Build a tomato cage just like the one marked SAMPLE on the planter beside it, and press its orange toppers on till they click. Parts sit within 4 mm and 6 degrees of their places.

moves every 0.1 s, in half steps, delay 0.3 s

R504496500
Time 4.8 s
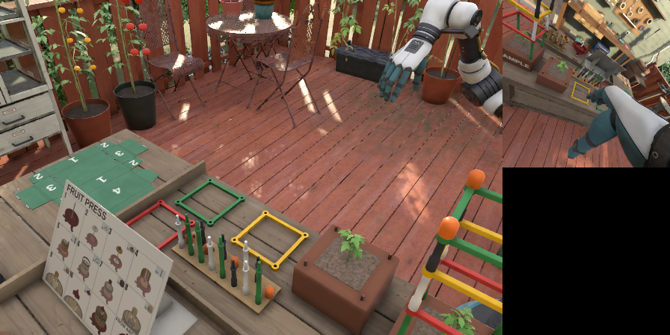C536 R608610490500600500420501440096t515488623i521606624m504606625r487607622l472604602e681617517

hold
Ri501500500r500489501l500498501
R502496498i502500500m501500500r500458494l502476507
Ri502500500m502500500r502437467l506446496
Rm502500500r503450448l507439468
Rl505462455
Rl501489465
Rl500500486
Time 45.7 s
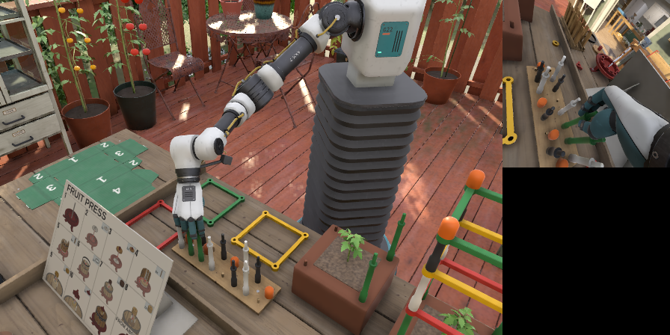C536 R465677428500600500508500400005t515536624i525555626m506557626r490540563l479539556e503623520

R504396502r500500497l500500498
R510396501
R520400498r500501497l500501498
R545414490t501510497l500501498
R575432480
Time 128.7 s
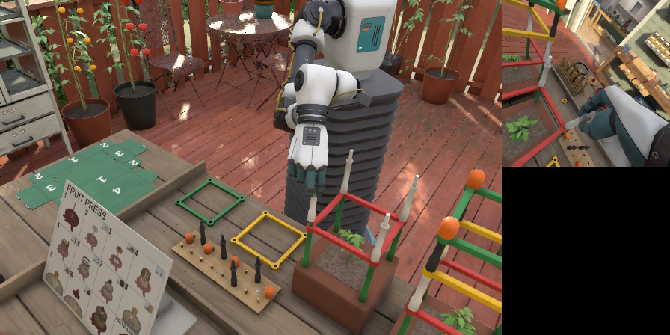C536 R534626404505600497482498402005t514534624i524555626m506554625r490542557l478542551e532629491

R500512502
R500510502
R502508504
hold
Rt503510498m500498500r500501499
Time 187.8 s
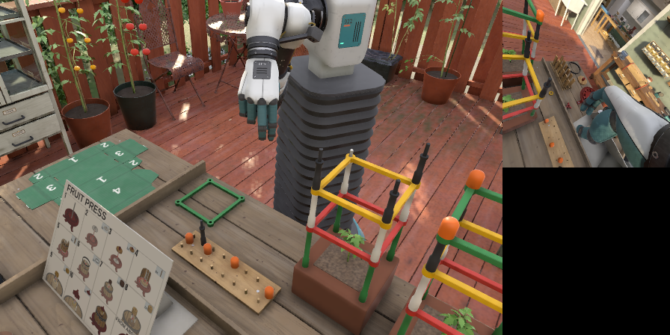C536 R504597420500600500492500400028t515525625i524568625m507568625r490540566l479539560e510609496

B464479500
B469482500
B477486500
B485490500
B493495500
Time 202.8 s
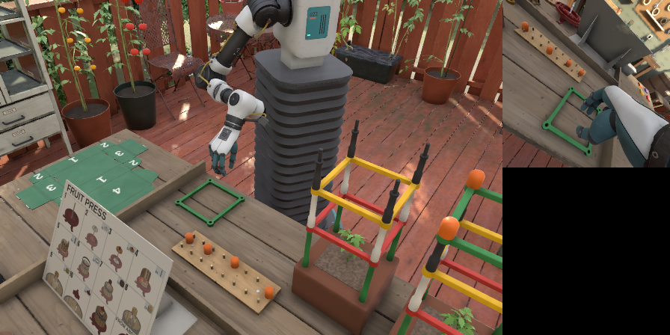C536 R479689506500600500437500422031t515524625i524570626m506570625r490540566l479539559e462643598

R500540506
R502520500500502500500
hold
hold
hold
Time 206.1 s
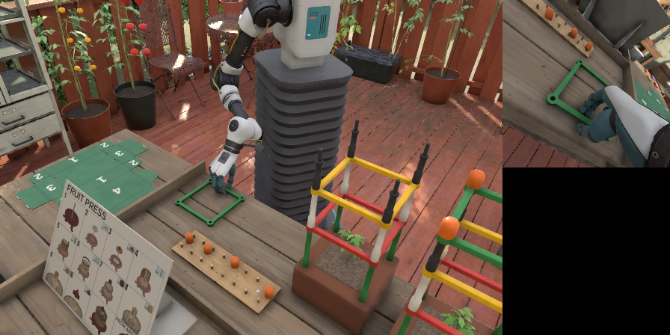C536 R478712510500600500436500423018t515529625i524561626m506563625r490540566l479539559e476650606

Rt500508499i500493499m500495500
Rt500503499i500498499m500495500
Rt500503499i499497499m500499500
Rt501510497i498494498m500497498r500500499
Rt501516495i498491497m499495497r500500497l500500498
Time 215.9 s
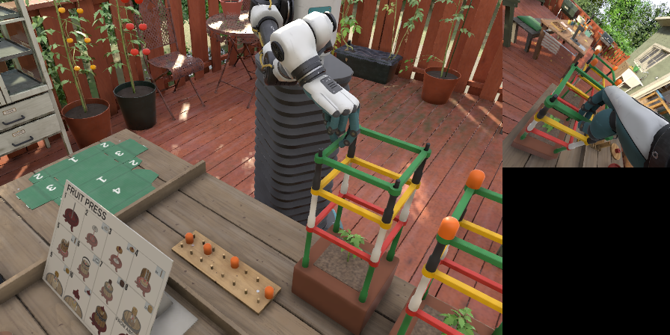C536 R547604419511599490573485433007t515534625i524556626m506557625r490543556l478541551e523599508

Rt500498500i500502500m500502500
Rt500496500i500504500m500504500
Rt501491499i501513499m500510499r500499502l500499501
Rt501485500i499518499m500515500r500497503l501498505
Rt500490500i499513499m500511500r500498506l500499504
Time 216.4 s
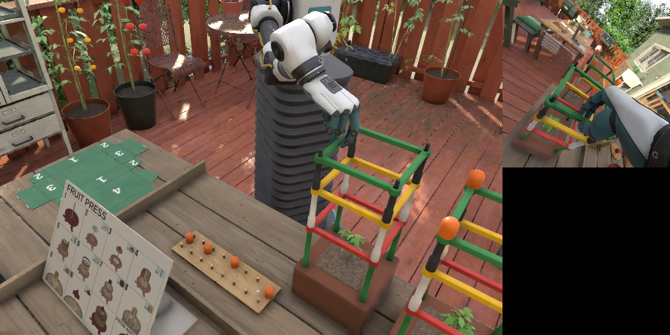C536 R547604419511599490573485433012t514532625i524558626m507559625r490543556l478541551e523599508

Ri499505500r500499504
Rt500500499l501499504
Rt500501500r500500502l501499504
R502484502r500500502l501499504
R502464504r500500502
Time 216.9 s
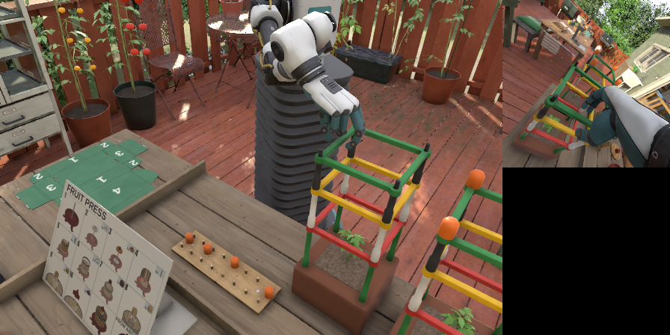C536 R547604419511599489573485433038t515520624i524573626m507573625r490540562l478539557e523599508

R491450507500502500500r500500502
R469452515502504502500r500500502
R441480521502508502500
R418520527502512502500r500500501
R404554530504514502500
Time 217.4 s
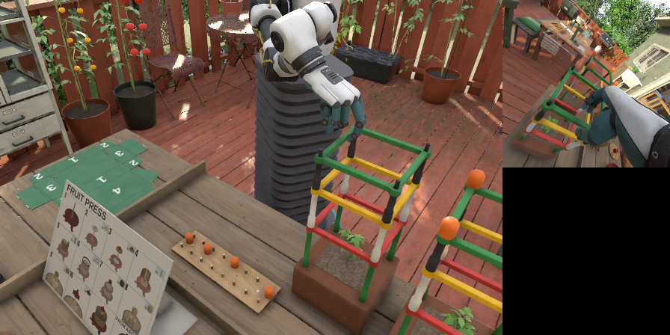C536 R544596420510599490572486432037t515521625i524573626m507573625r490540565l479539560e522595507

R400566532506516504500
R402566532504516504500
R404566534504514504500
R406568532504514502500
R406572532504514502500
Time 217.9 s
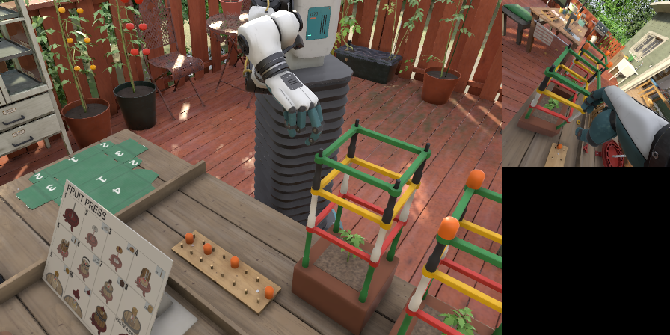C536 R523608426507599492564489424037t515521625i524573626m507573625r490540566l479539560e506610511

R410576529504514502500
R412576529504512502500
R414580529504512502500
R414584529504512504500
R418586529504514504500
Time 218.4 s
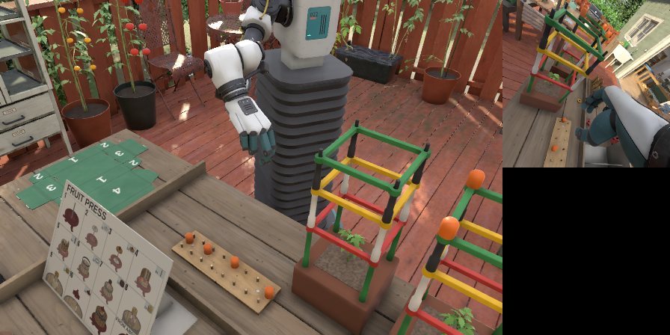C536 R498628434505600494554493416037t515521625i524573626m507573625r490540566l479539560e484621523

R422586526502512502500
R422590526502512502500
R422592526502512502500
R424590526502512502500
R424592524502512504500
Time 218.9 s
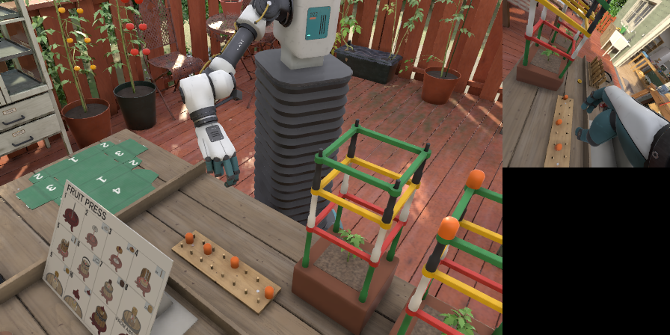C536 R480648439503600497547496412037t515521625i524573626m507573625r490540566l479539560e466625537

R426590524502512504500
R430592524504512502500
R437592521502510502500
R451594518502508502500
R469592513
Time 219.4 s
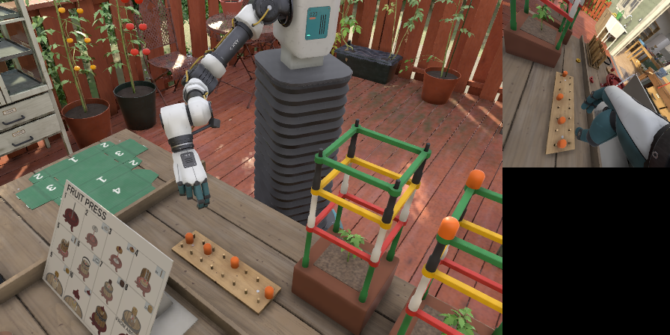C536 R460673445501600500537499407037t515521625i524573626m507573625r490540566l479539560e458626547

R485590507
R494586504
R500584502
R502576502
R502562502
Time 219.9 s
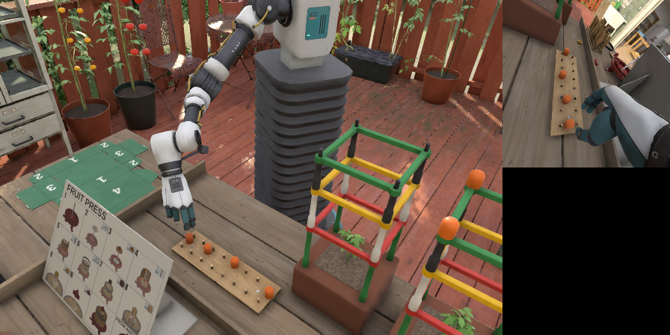C536 R454696447501600500534500406037t515521625i524573626m507573625r490540566l479539560e465631545

R502538504
R502516504
R502502504
hold
hold
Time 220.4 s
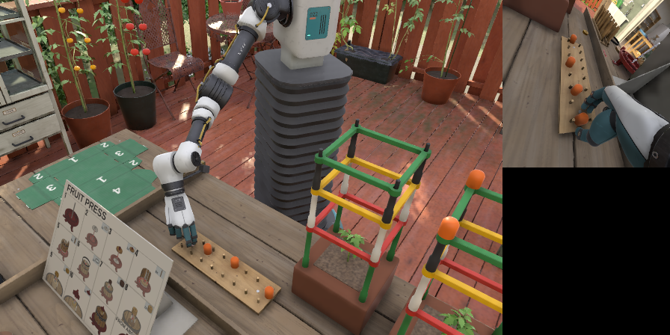C536 R454708447501600500534500406037t515521625i524573626m507573625r490540566l479539560e473632539

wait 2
Rt500506500i500494500m500495500
hold
Rt500506500i500494500m500495500
Rt500505500i500494500m500495500
Rt500505500i500494500m500495500
Rt500505500i500494500m500495500
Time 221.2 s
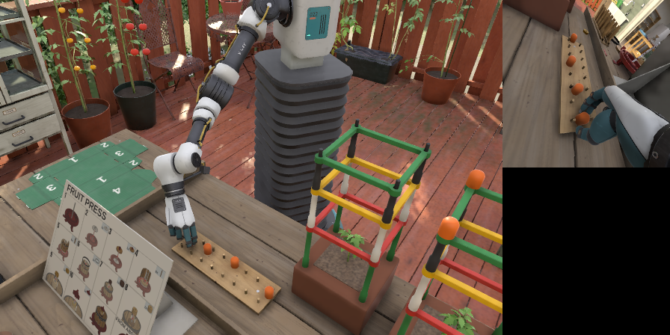C536 R454708447500600500534500406026t515526625i524567626m507568625r490540566l479539560e473632538

Rt500500499i500498500m500495500
Rm500495500
Rt500503499i499496499m500499499
Rt501511498i499494498m500498498r500500499l500501499
Rt501516497i499492498m499496498r500500497l501500497
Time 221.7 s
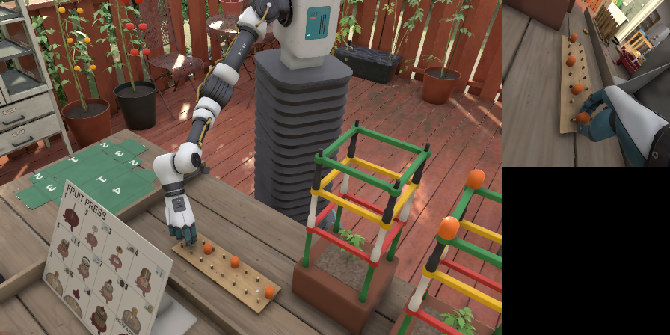C536 R454708447500600500534500406019t515528624i524563626m507561626r490540566l479539560e473632538

Rt502515496l501500497
R502492504m499495498r500500497l501500497
R502478504i498491497r500500497l501500497
R502460504m500494498
R506440502i498490497r500500497l500500498
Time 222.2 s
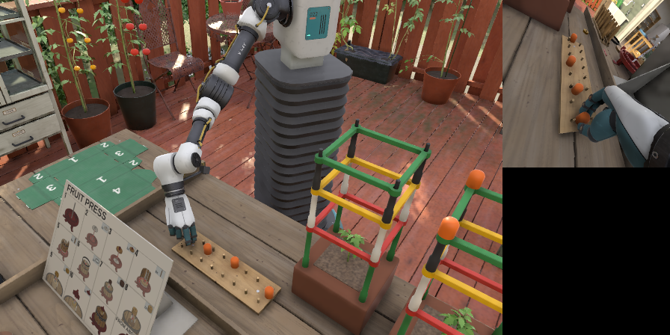C536 R454707447500600500534500406015t514531624i524562626m506561625r490540563l479539557e473632539

R516430503t502514496m500494498l500500498
R536420499t502515496r500501497
R556414498l500501498
R574408492m500494497
R582406491t502517495i498489496m500493497r500501499
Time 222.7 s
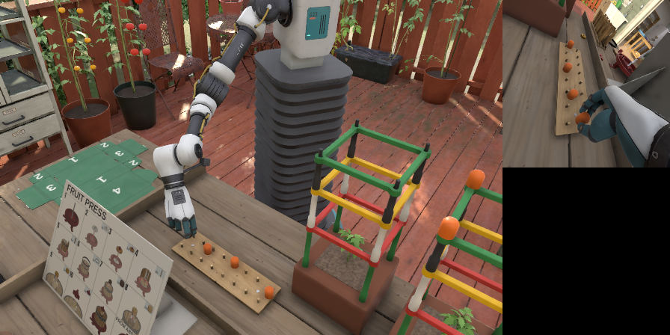C536 R456695447500600500534500406015t514531624i524562626m506561625r490540559l479539553e466632545

R588406491l500501499
R588408491r499501499
R588408491t502518494r499501499l500501499
R586406491
R588406491
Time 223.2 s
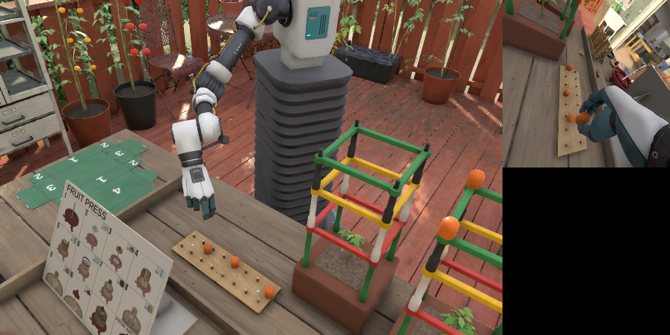C536 R475673445500600500534500406015t514531624i524561626m506561625r490542557l478541551e466633546

R588406491
R590406491
R588406491
R588406493
R588406493
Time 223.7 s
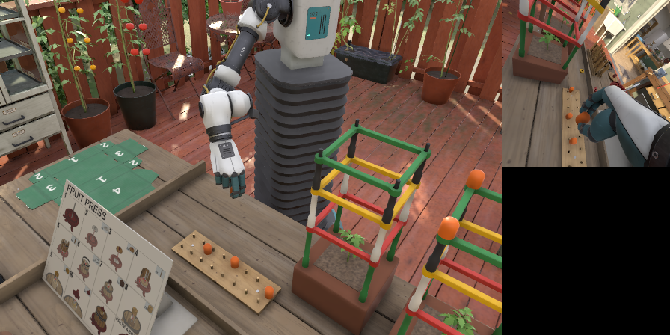C536 R493654442500600500534500406015t514531624i524561626m506561625r490542556l478541551e479635537

R588406493
R586406491
R588406491500502500500
R586406493
R588406493
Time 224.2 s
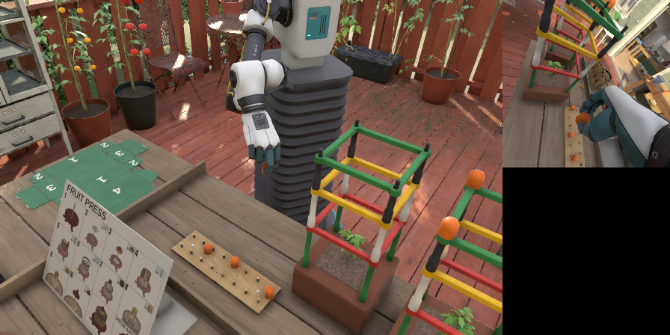C536 R516630439500600500534500406015t514531624i524561626m506561625r490542556l478541551e502630524

R588404493
R588408493
R586408493
R586406493t503517495r500501499
R586408493
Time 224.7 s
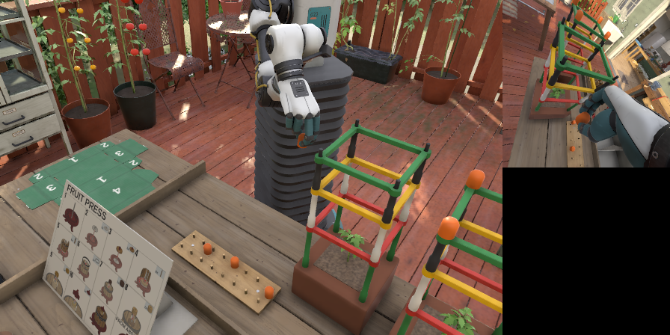C536 R537608437500600500533500406015t514531624i524561626m506561625r490542556l478541551e526616514

R584424493
R576448494
R550486498
R524514500
R506524502
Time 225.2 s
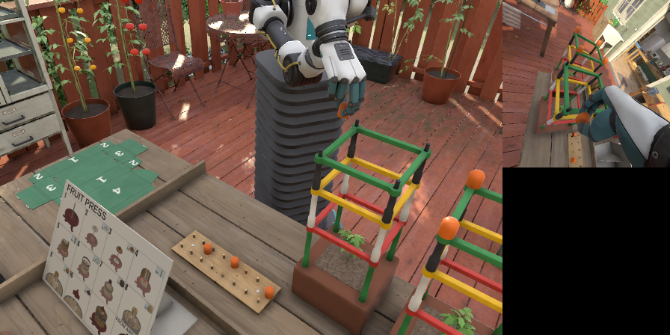C536 R555591435500600500533500406015t514531624i524561626m506561625r490543556l478541551e542597512

hold
hold
R502496504
hold
hold
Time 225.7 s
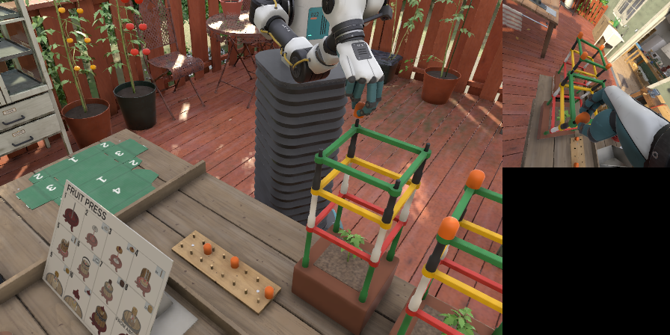C536 R560593434500600500533500406015t514531624i524561626m506561625r490543556l478541551e544598513

hold
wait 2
R498500504500500498500
R498500504497500492500
R496502504497500490500
R498502504495500488500
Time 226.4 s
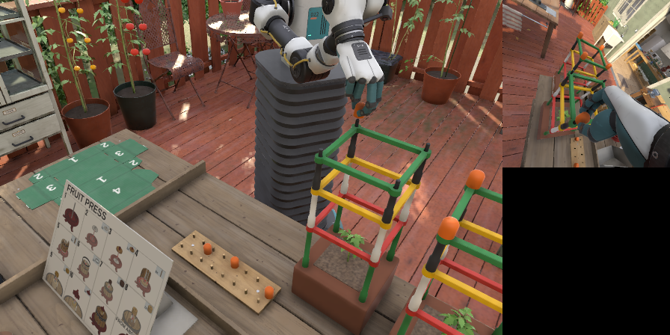C536 R560593434501600500533500406015t514531624i524561626m506561625r490543556l478541551e544598513

R500504504
R502506504
R502510504
R502516504
R500518504
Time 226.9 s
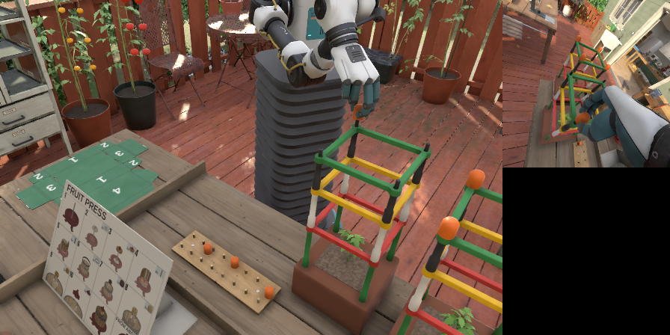C536 R559594434507600498533495406015t514531624i524561626m506561625r490543556l478541551e542603513

R500518504
hold
R502504502
hold
hold
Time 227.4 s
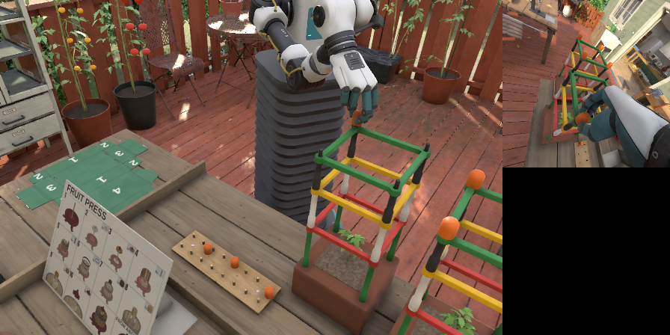C536 R559599434507600498533495406015t514531624i524561626m506561625r490543556l478541551e541606514

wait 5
Rt501509498i499494498m500497499
Rt500501500i500499500m500499500
Rt500498500i500502500m500502500
Rt500496500i500504500m500504500
Rt500492500i500510500m500509500r500499502l500499501
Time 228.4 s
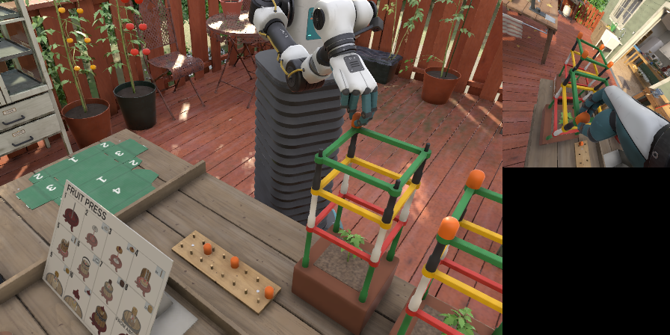C536 R559599434507600498533495406016t514531624i524562626m506561625r490543556l478541551e541606514

Rt501493500i499508500m500508500r500498506l501498505
Rt501497500i499504500r500499504
Rr500497504
Rr500499505l500500502
hold
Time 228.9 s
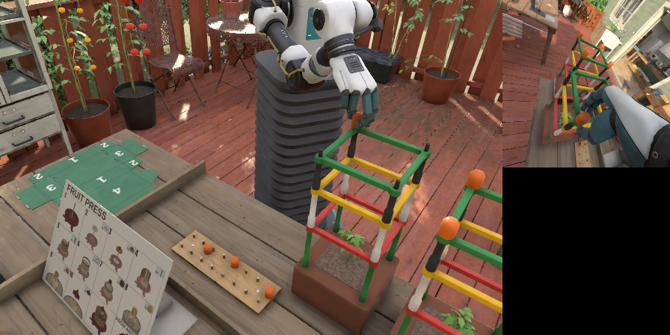C536 R559599434507600498533496406033t515522625i524571626m506570625r490541560l479539555e541606514

R500494502r500501504l500500502
R500490504
R500482504l500500502
R500472504
R502466504
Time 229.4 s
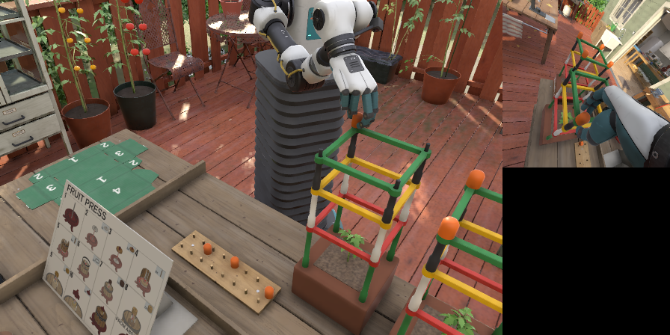C536 R559599434507600498533495406033t515523625i524571626m506571625r490540566l478539557e541606514

R502464502l501500501
R506468494
R509476483
R510486475
R512494475
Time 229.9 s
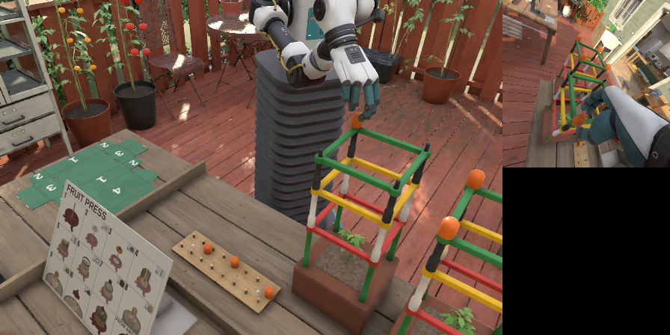C536 R559593434507600498533495406033t515523625i524571626m506571625r490540566l479539559e542601513

R509500483
R506504494
R502508500
R502512502
R502516502
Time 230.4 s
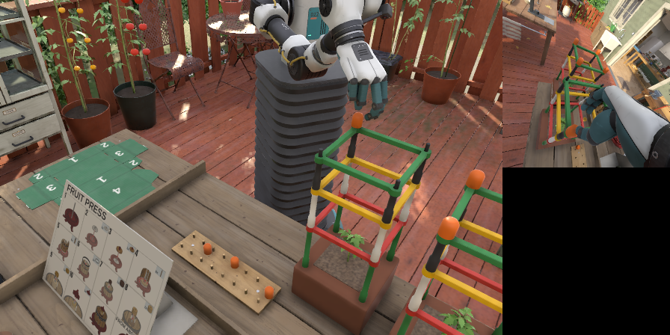C536 R561592428507600498533496406033t515523625i524571626m506571625r490540566l479539559e542595511

R502522500
R502532498
R502540496
R502542496
Rt498496501
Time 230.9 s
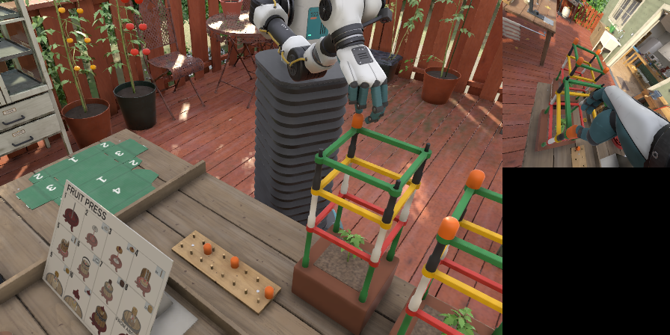C536 R561593428508600497533495406031t516525624i524571626m506571625r490540566l479539559e541597512

R504540494t498494501
R506540494t497493502
Rt497492502
R506538496t497492502
R506528498t497491502
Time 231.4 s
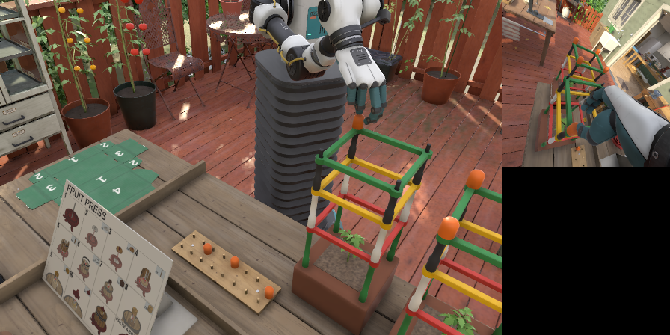C536 R561594428508600497533495406028t517528623i524571626m506571625r490540566l479539559e541597512

R504516500t497491503
R504504502t497491503
R504494504t497493502
R503490510
R499486518
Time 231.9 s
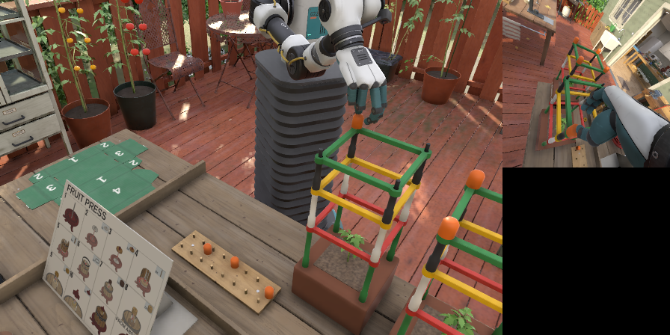C536 R561593428507600498533496406033t515523624i524571626m506571625r490540566l479539559e541596511

R492488531t500501499
R491496537t502505499
R492516531t502506499
R496528520
R499532510
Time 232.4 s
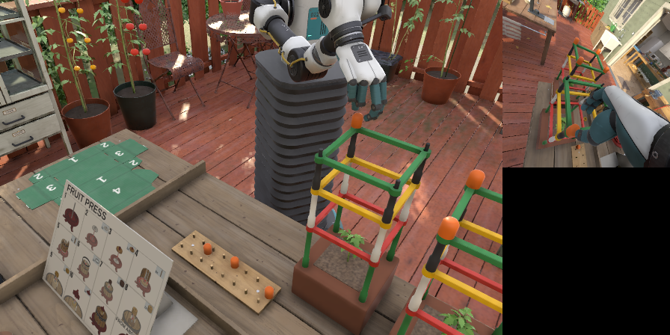C536 R560592432507600497533495406036t513519625i524571626m506571625r490540566l479539559e542599512

R500526504
R502516502
hold
hold
R502496504
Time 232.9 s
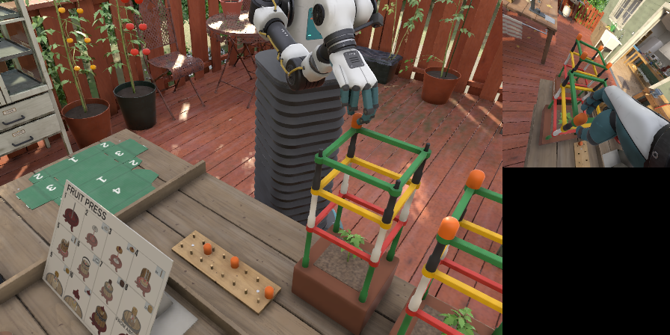C536 R559598434507600498533495406032t515523625i524571626m506571625r490540566l479539559e541606514

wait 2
R502498504t500505499i500493499m500495500
Rt500505499
Rt500505500i500494500m500495500
R502496504i500496500m500495500
Rt500503500i500495500m500495500
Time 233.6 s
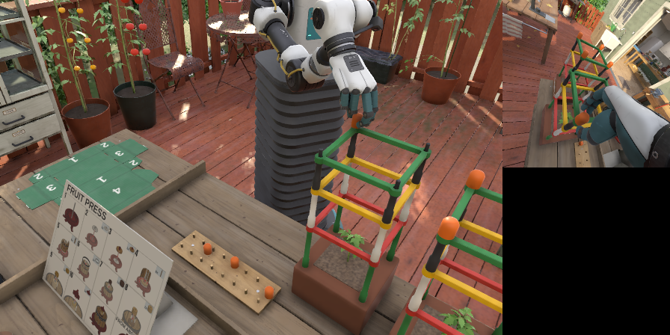C536 R559599434507600498533495406024t515527624i524565625m506567625r490540566l479539559e541606514

Rt500504500i500499500m500495500
R502498504t500499500m500495500
Rt500503499i500497499m500499499
R502494504t501508498i499494498m500498498r500500498l500500499
R502490504t501509498i499495499r500500497l500500497
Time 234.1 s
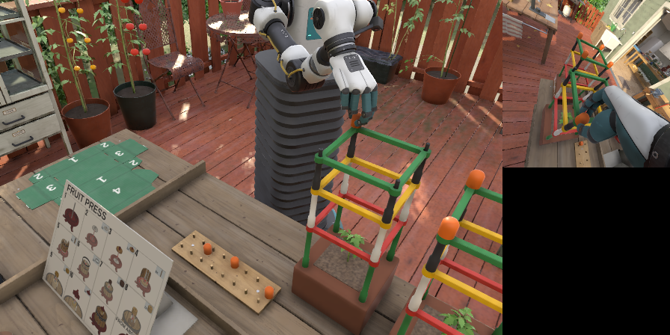C536 R559599434507600498533495406019t515528625i524563626m506561626r490540566l479539559e541606514

R502488504t501509498m500497499
R500490504t501509498i499495499r500500497l501501497
Rm500496499r500500497
Ri499494498r500500497l501501498
Rt501509497r500500497l500500498
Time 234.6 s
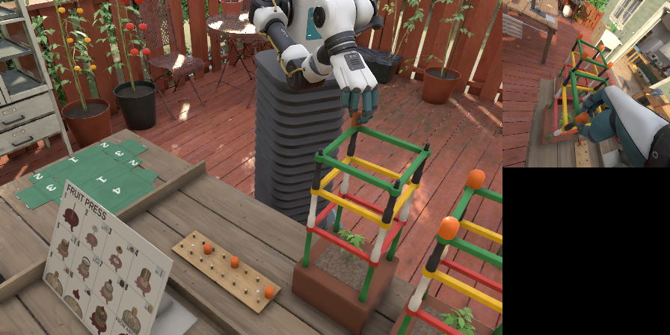C536 R559598434507600498533496406017t515530624i524562626m506561625r490540563l479540556e541605514

R502496502t501510497l500500498
Rr500501497l500500498
Rl500501498
Ri499494498m499496498r500501498
Rl500501499
Rt501511497r499501499l500501499
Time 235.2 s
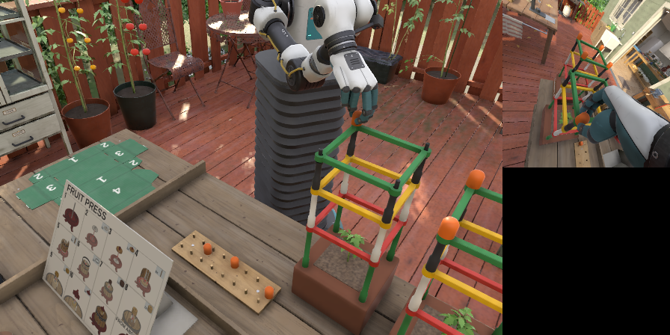C536 R559598434507600498533495406017t515530624i524562626m506561625r490541558l479541552e541605514

R502494504m500496498
Ri499493498r500501499
Rr500501499
Rt501512497m500495498
hold
